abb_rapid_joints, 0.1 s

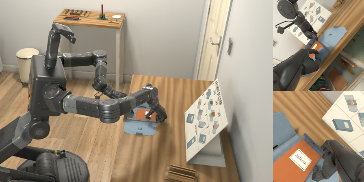R joints 119 50 -110 86 88 -65 53, 611 -285 11, -25 15 -96, 94 -20 -27, 35, tips 15 13 109, 15 82 111, 6 44 75, -10 40 66, -22 39 60. L joints 100 4 -93 110 35 -79 72, 467 -150 11, 29 -1 -96, -76 60 -24, 0, tips 33 -78 95, 29 -110 122, 5 -40 64, -10 -38 59, -22 -38 55. Torso joints 141. Base. Camera 10 -1590 1098, 29 80 -53, 95 -32 5
T_ROB_R: MoveAbsJ [119.1,49.5,-110.3,86.3,87.5,-64.9,52.7], vmax, fine, tool0;
T_ROB_R: g_MoveTo 34.9;
T_ROB_R: Set_thumb [15.0,13.1,109.5];
T_ROB_R: Set_index [14.9,82.2,111.0];
T_ROB_R: Set_middle [6.1,43.8,74.7];
T_ROB_R: Set_ring [-9.8,40.2,65.9];
T_ROB_R: Set_little [-21.6,39.3,59.6];
T_ROB_L: MoveAbsJ [100.3,3.6,-92.8,109.6,34.9,-79.4,71.6], vmax, fine, tool0;
T_ROB_L: g_MoveTo 0.0;
T_ROB_L: Set_thumb [32.7,-78.2,94.7];
T_ROB_L: Set_index [28.9,-109.8,121.7];
T_ROB_L: Set_middle [5.2,-40.1,63.9];
T_ROB_L: Set_ring [-9.7,-38.0,59.0];
T_ROB_L: Set_little [-21.9,-37.8,54.7];
Set_torso [140.9];
Set_base [0.0,0.0,0.0];

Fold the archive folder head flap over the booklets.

T_ROB_R: MoveAbsJ [119.4,49.6,-110.1,86.5,87.8,-65.4,52.7], vmax, fine, tool0;
T_ROB_R: g_MoveTo 34.2;
T_ROB_R: Set_thumb [15.0,13.0,109.5];
T_ROB_R: Set_index [14.4,80.5,110.1];
T_ROB_R: Set_middle [6.3,43.4,73.9];
T_ROB_R: Set_little [-21.4,39.3,59.7];
T_ROB_L: MoveAbsJ [100.2,3.0,-93.0,108.4,36.5,-79.4,70.5], vmax, fine, tool0;
T_ROB_L: Set_thumb [32.9,-77.7,95.1];
T_ROB_L: Set_index [29.9,-104.8,122.7];
T_ROB_L: Set_middle [5.2,-39.8,63.9];
T_ROB_L: Set_ring [-9.7,-37.5,59.7];
T_ROB_L: Set_little [-21.8,-37.3,55.3];
Set_base [-0.1,-0.2,0.0];
